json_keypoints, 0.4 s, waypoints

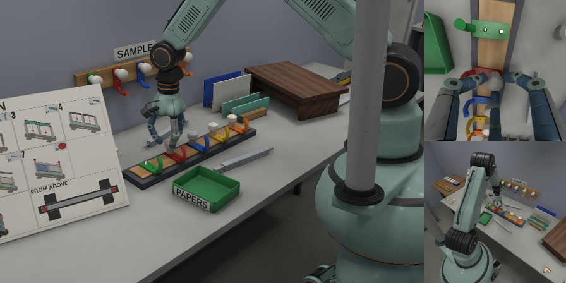R 478 175 75, 0 0 -100, 92 -39 0, 34, tips 0 -24 146, 22 13 146, -21 12 146. Base. Camera -363 905 662, 60 -65 -47, -72 -69 4
{"arm": {"points": [478.7, 175.7, 195.2, 453.5, 185.5, 75.2, 503.0, 164.8, 75.2], "thumb": [0.0, -24.3, 146.0], "index": [22.4, 12.7, 146.3], "middle": [-21.2, 12.0, 145.9]}, "base": [0.0, 0.0, 0.000]}

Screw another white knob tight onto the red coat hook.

{"arm": {"points": [479.4, 175.9, 194.8, 455.9, 161.0, 75.1, 500.8, 189.6, 74.5], "thumb": [0.0, -23.9, 146.0], "index": [22.2, 12.9, 146.3], "middle": [-20.6, 11.9, 146.0]}}
